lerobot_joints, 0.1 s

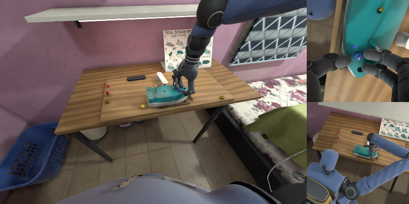R joints 130 38 -115 131 -68 20 156, 581 -138 87, 6 4 -100, 90 43 7, 21, tips 0 -24 158, 15 20 160, -15 19 160. Torso joints 464. Base. Head 3 48. Camera 134 -1 478, 67 3 -74, 5 -100 0
{"j1.pos": 129.9, "j2.pos": 37.7, "j3.pos": -115.0, "j4.pos": 131.2, "j5.pos": -67.9, "j6.pos": 20.2, "j7.pos": 156.0, "grip.pos": 14, "thumb_x.pos": 0.0, "thumb_y.pos": -24.2, "thumb_z.pos": 158.4, "index_x.pos": 15.2, "index_y.pos": 20.0, "index_z.pos": 160.3, "middle_x.pos": -15.2, "middle_y.pos": 19.2, "middle_z.pos": 159.5, "t1.pos": 464.2, "forward.pos": 0.0, "left.pos": 0.0, "turn_left.pos": 0.0, "pan.pos": 2.6, "tilt.pos": 47.9}

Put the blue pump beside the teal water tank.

{"j1.pos": 129.9, "j2.pos": 37.7, "j3.pos": -115.0, "j4.pos": 131.2, "j5.pos": -67.9, "j6.pos": 20.2, "j7.pos": 156.0, "grip.pos": 12, "thumb_x.pos": 0.0, "thumb_y.pos": -22.0, "thumb_z.pos": 159.1, "index_x.pos": 15.2, "index_y.pos": 20.2, "index_z.pos": 160.1, "middle_x.pos": -15.2, "middle_y.pos": 19.8, "middle_z.pos": 159.8, "t1.pos": 464.2, "forward.pos": 0.0, "left.pos": 0.1, "turn_left.pos": 0.0, "pan.pos": 2.6, "tilt.pos": 47.9}
